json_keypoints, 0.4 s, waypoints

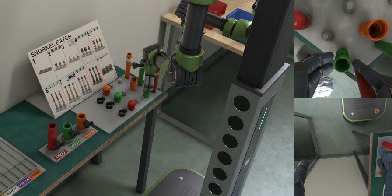R 334 -260 947, 0 0 -100, 0 100 0, 126, tips 0 -75 146, 12 74 147, -12 74 147. L 367 -18 827, 0 0 -100, 60 -80 0, 36, tips 0 27 145, 12 -26 146, -12 -26 147. Base. Camera -468 1309 1984, 42 -67 -62, -80 -60 10
{"right": {"points": [334.3, -261.0, 1066.7, 333.9, -333.5, 946.4, 334.0, -187.4, 947.0], "thumb": [0.0, -74.9, 145.6], "index": [11.5, 73.7, 146.7], "middle": [-11.5, 73.7, 146.7]}, "left": {"points": [366.3, -17.5, 947.3, 383.4, -40.0, 827.4, 350.1, 4.8, 827.3], "thumb": [0.0, 26.7, 145.1], "index": [11.5, -26.0, 146.3], "middle": [-11.5, -26.5, 146.9]}, "base": [0.0, 0.0, 0.000]}

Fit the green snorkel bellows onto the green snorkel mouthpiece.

{"right": {"points": [334.4, -261.0, 1066.6, 334.1, -333.6, 946.3, 334.1, -187.5, 946.9], "index": [11.5, 73.6, 146.8], "middle": [-11.5, 73.6, 146.8]}, "left": {"points": [366.3, -17.1, 948.7, 377.5, -31.7, 828.8, 356.0, -2.7, 828.7], "thumb": [0.0, 16.3, 142.1], "index": [11.5, -17.7, 144.3], "middle": [-11.5, -16.8, 143.7]}, "base": [0.1, 0.0, 0.000]}
